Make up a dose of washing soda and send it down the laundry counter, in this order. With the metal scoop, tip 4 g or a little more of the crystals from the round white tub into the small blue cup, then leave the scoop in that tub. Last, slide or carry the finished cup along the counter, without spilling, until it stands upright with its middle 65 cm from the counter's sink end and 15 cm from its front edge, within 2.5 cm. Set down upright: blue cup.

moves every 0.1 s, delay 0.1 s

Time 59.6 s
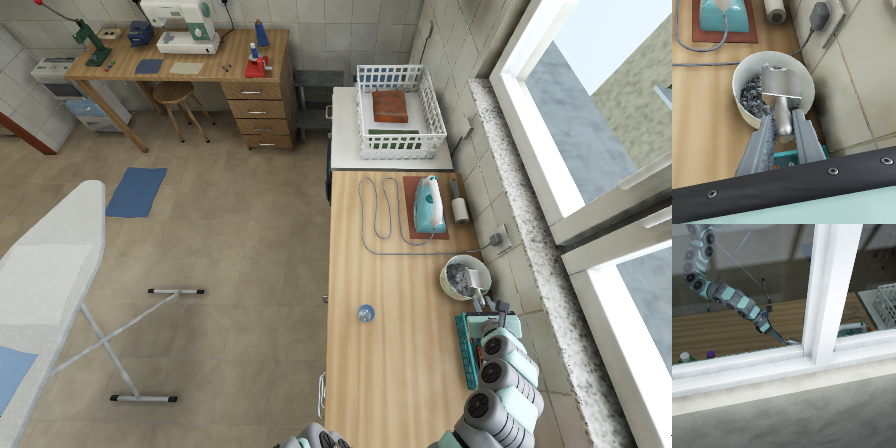C563 R608699288531573561593463497022e547647202

hold
hold
R500500500
R500500500499500499500
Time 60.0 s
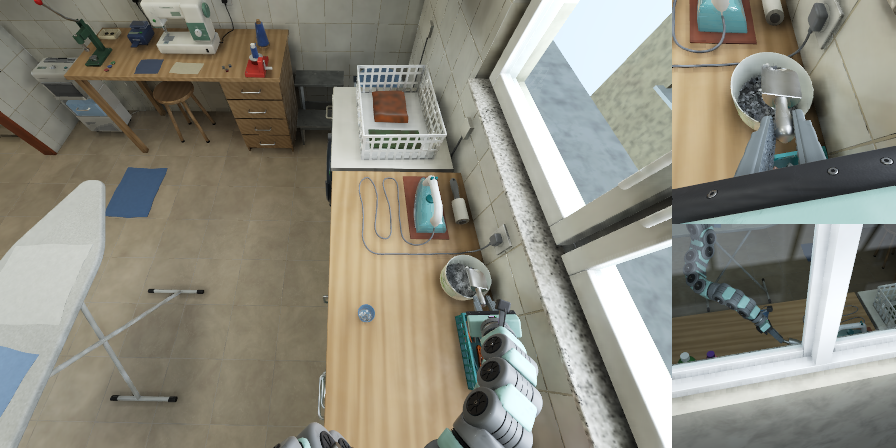C563 R608699288531573560593463497022e547648203

R500501501497499497500
R501502502494497494500
R501503503491495491500
R500503503489494489500e498499511
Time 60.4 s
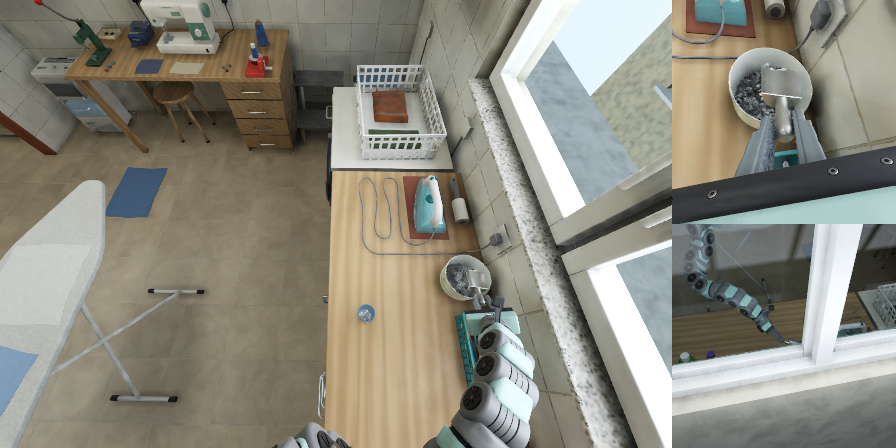C563 R608700289534575557591459500022e547647204

R500504504488493488500
R501504504488492488500
R501505504488491488500
R500505504488490488500e497505514
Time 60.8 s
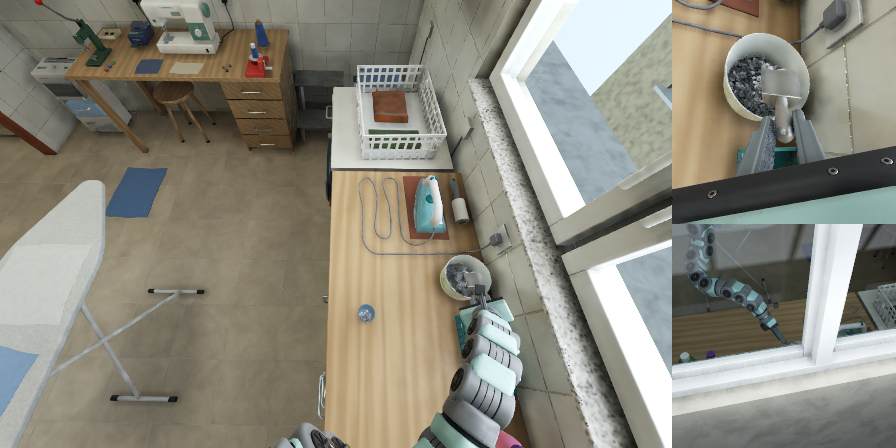C563 R609702290542578547581444520022e547646209

R499506505488490489500e495509515
R500506505488490489500
R501507505488489489500
R501507506489488489500e496505511
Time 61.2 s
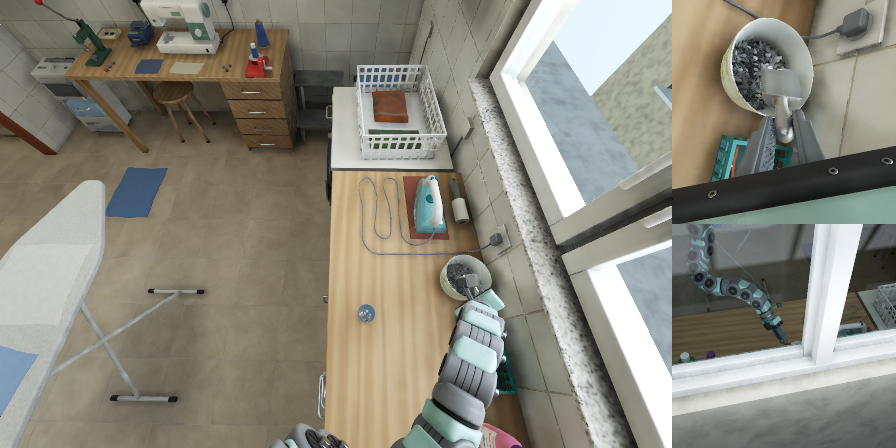C563 R609704292548578540566438542022e545647214

R502507506490488489500e494509510
R501509505490488489500
R501510504491488490500
R501511504492489492500
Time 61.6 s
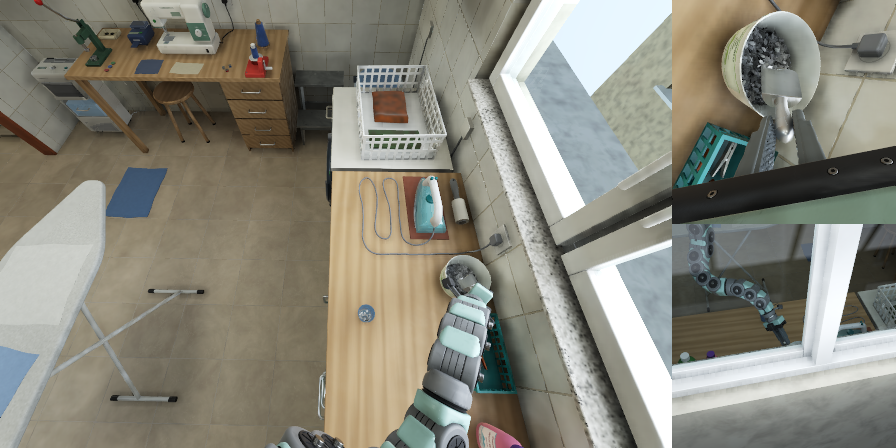C563 R609708295553576537549436560022e544650218

R502511504495492494500
R500512504
R499512502500500500500
R499510503502503502500
